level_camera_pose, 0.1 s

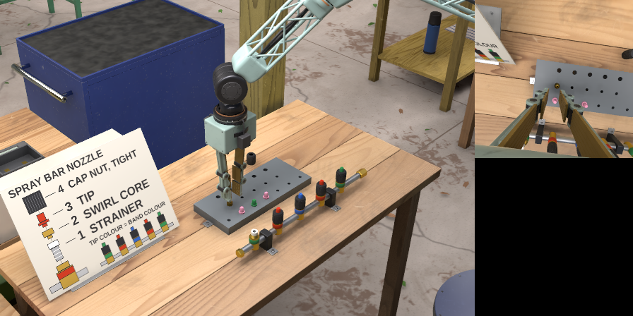R -13 1154 1513, 1 100 -1, 72 0 69, 29. Base. Camera 1248, 0 57 82, 100 0 0
R497789628501600499572500569029 B500500500

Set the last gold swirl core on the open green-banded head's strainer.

R495793632500600500572500569029
